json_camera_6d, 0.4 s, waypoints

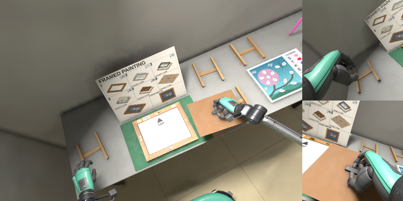R 324 58 927, -20 47 86, -28 -87 41, 4, tips 18 33 106, 18 59 108, 6 45 62, -10 43 56, -22 42 51. L -268 303 842, -8 -3 100, 47 88 6, 20, tips 15 -29 125, 21 -64 125, 4 -64 125, -12 -65 121, -27 -67 109. Base. Camera 1009, -15 -39 -91
{"right": {"position": [0.324, 0.058, 0.927], "rotation": [-0.937, 0.158, -0.311, -0.282, -0.868, 0.409], "gripper": 0.004, "thumb": [0.018, 0.033, 0.106], "index": [0.018, 0.059, 0.108], "middle": [0.006, 0.045, 0.062], "ring": [-0.010, 0.043, 0.056], "little": [-0.022, 0.042, 0.051]}, "left": {"position": [-0.268, 0.303, 0.842], "rotation": [0.878, -0.476, 0.052, 0.473, 0.879, 0.063], "gripper": 0.020, "thumb": [0.015, -0.029, 0.125], "index": [0.021, -0.064, 0.125], "middle": [0.004, -0.064, 0.125], "ring": [-0.012, -0.065, 0.121], "little": [-0.027, -0.067, 0.109]}, "base": [0.000, 0.000, 0.000]}

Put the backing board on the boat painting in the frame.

{"right": {"position": [0.194, 0.128, 0.949], "rotation": [-0.914, 0.210, -0.348, -0.353, -0.834, 0.424], "gripper": 0.000, "thumb": [0.018, 0.041, 0.102], "index": [0.020, 0.049, 0.102], "middle": [0.006, 0.045, 0.062], "ring": [-0.011, 0.042, 0.056], "little": [-0.022, 0.041, 0.051]}, "left": {"position": [-0.268, 0.303, 0.842], "rotation": [0.878, -0.476, 0.052, 0.473, 0.879, 0.063], "gripper": 0.020, "thumb": [0.015, -0.029, 0.125], "index": [0.021, -0.065, 0.125], "middle": [0.004, -0.064, 0.125], "ring": [-0.012, -0.066, 0.121], "little": [-0.027, -0.067, 0.109]}, "base": [0.000, 0.000, 0.000]}
